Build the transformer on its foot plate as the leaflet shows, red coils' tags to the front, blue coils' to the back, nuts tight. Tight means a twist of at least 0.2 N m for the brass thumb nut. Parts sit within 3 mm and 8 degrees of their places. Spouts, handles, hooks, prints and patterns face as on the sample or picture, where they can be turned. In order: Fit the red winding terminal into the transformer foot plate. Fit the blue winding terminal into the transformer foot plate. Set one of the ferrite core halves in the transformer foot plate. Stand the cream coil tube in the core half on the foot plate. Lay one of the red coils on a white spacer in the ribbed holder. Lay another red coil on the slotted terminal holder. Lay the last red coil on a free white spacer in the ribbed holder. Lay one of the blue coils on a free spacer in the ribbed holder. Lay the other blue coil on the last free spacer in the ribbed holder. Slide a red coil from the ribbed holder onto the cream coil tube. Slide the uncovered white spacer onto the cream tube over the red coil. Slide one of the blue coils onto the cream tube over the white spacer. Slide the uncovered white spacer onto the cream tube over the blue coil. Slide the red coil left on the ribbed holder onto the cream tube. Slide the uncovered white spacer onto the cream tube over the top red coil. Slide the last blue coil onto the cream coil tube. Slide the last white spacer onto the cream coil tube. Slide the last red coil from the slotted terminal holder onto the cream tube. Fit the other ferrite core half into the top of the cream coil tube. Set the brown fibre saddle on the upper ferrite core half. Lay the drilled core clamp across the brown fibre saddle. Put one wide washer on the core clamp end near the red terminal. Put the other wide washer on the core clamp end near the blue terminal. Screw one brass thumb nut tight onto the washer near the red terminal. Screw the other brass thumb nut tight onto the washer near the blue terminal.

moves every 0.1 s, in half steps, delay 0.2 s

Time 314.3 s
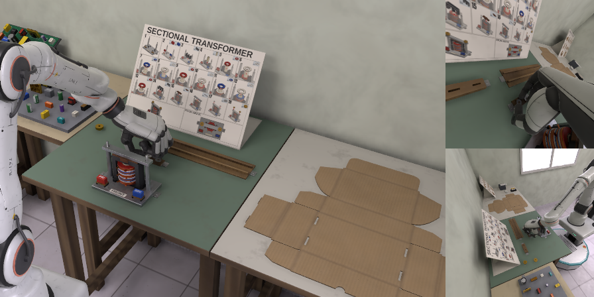C536 R455721542504600500599496512005t525548655i525586656m509561606r486557594l470555585e402604447

Rt500506500i501495500
hold
Rt500504500i501495500
Rt500501498i500499499m500500499
Rt500503497i500498498m500500496r500501496l500501497
R501502498499500502500m500499495r500500496l501500496
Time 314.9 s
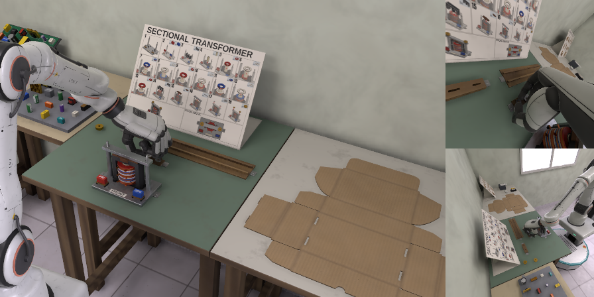C536 R455720542504600500599496512000t525552656i526582657m509561606r486557594l470555585e402604446

Rt500502499i500498499m500500495r500500496l501500496
R501498498t500502500i500498500m500500495r500500496l500501496
Rl500501497
Rm500501497r500501497
R501496498r500501498
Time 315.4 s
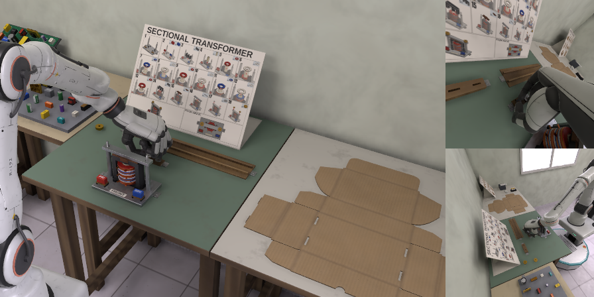C536 R455721542503600500599497512000t525552654i526582656m509561598r486557588l470557579e402604447

R501494498
R501486498
R501476498
R499456497
R496434494500498500500
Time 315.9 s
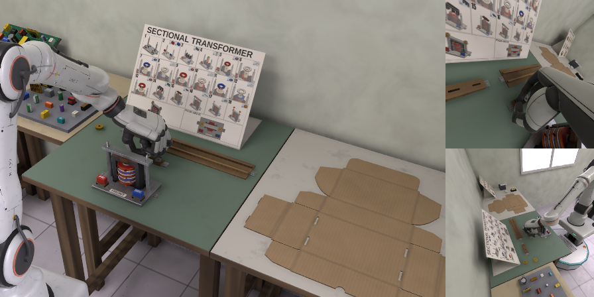C536 R455719542503600500599497512000t525552655i526582657m509562596r486558586l470557578e402604445

R484420485500492500500
R472418472500484500500
R461428457500476500500
R451440449500472500500
R446452445500470500500t500502499i500497499
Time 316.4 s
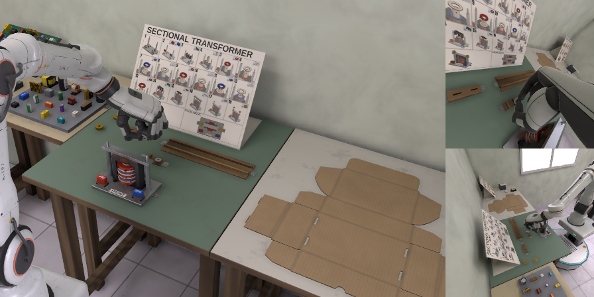C536 R450700538504600501598496521000t525552655i526582657m509562596r486558586l470557578e398599428

R445460442499468502500t500503499m500500499r500501499l500501499
R447464443499468502500m500500498r500501498l500501498
R451468449499470502500t500504498i501496498m500501497
R465488463497478501500r499501497l501501498
R479510477497488501500m500501498
